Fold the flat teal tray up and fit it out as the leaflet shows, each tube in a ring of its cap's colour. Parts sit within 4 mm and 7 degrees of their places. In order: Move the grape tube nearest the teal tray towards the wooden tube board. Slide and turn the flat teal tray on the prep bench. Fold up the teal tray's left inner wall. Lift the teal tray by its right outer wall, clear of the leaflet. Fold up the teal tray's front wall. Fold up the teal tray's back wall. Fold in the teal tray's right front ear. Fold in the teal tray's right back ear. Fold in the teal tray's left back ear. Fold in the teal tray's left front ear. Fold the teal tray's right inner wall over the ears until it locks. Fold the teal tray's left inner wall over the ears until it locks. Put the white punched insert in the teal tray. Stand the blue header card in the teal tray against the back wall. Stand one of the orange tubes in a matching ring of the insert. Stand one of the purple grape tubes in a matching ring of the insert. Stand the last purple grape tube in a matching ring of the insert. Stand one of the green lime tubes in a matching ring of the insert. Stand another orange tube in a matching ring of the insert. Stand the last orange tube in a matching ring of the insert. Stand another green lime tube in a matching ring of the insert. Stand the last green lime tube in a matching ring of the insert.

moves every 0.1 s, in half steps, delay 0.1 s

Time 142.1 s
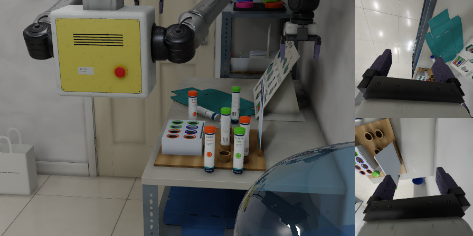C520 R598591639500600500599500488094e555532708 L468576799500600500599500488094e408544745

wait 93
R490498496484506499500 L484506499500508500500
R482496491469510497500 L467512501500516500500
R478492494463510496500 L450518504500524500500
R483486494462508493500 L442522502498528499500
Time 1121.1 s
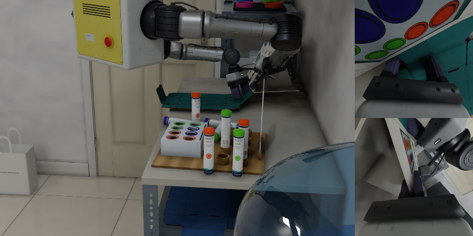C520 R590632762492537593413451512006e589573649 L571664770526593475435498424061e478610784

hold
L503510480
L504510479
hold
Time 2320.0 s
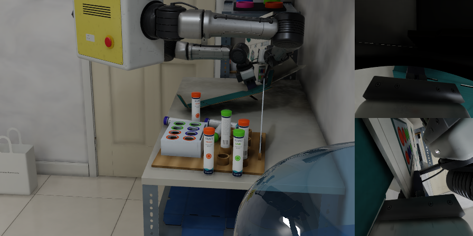C520 R592620762491530595401487495005e589570645 L582655759537593505500505400000e484609774

hold
R494512529
hold
hold
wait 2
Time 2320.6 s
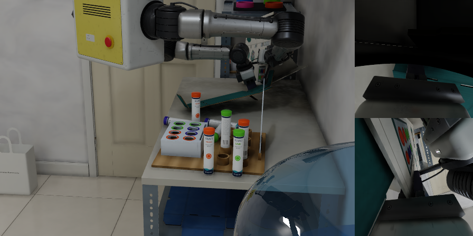C520 R592620762491530595401486495005e589569645 L581655759537593505500505400000e484609774

hold
hold
hold
hold
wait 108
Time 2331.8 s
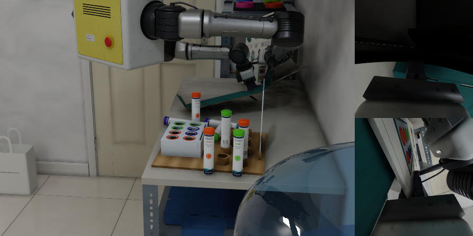C520 R592620762491530595401487494004e589569645 L581655759537593505500505400000e484609774

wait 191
L505500454
hold
hold
hold
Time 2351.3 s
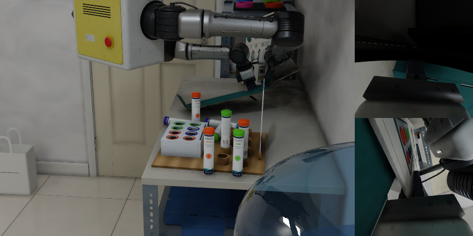C520 R592620762491530595401487495004e589569645 L581655759537593505500506400000e484609774

hold
L503500453
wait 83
L505502454
hold
hold
hold
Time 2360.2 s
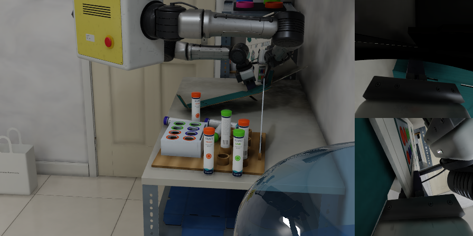C520 R592620762491530595401487494004e589569645 L581655758537593505500505400000e484610774

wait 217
L505500454
hold
R491510530
hold
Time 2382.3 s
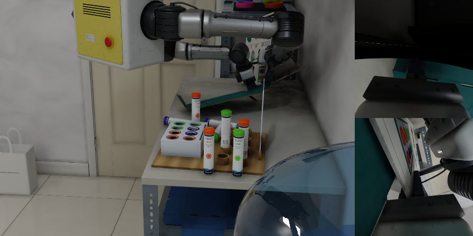C520 R592620762491530595401488494004e589569645 L581655758537593505500506400000e484610774

hold
hold
L506502452
hold
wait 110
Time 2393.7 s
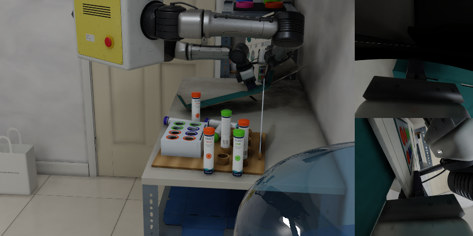C520 R592620762491530595401488495004e589569645 L581655758537593505501505400000e484610774

hold
hold
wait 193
L505502454493510503500
hold
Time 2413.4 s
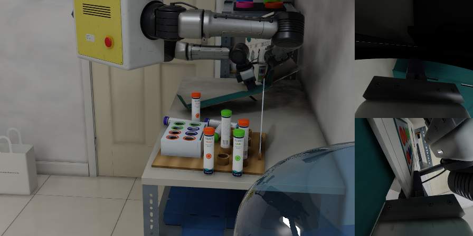C520 R592620762491530595401488495004e589569645 L581655758537593505501505400000e484610774

R491510530 L505502454492510502500
hold
L505502454492510502500
L505502454492510502500
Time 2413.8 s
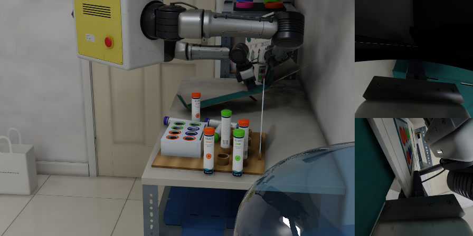C520 R592620762491530595401488495004e589569645 L581655758537593503499503400000e484610774

L505502454492510502500
L503502453492510502500
L503502453492510502500
L503502453491510504500
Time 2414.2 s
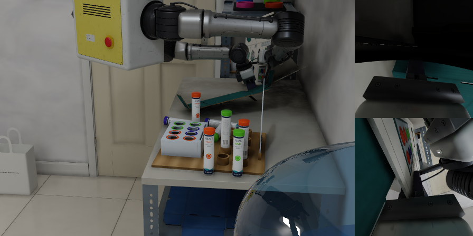C520 R592620762491530595401487495004e589569645 L581655758537593500498501400000e484610775

L505504454491510504500
L505504454490510501500
hold
L503502453491508504500
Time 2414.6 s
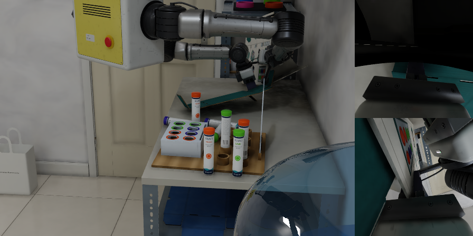C520 R592620762491530595401488495004e589569645 L581655758538593496496497400000e483610775

L505502454491508504500
L505504454491508504500
L503504453492510502500
L503504453492508502500
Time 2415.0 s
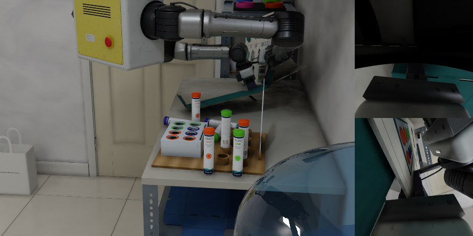C520 R592620762491530595401488494004e589569645 L581655757537593493495495400000e483611775

L505504454491508504500
L505504454491508504500
L503504453491508504500
L502504454491508504500
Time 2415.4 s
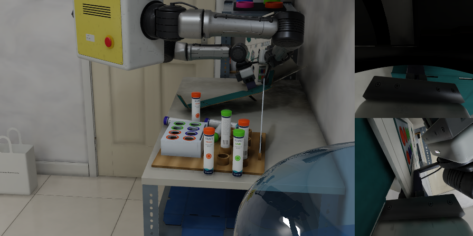C520 R592620762491530595401488494004e589569645 L581655757537592490494492401000e483611775

L503504453491508504500
L505504454490508501500
L505504454489510503500
hold
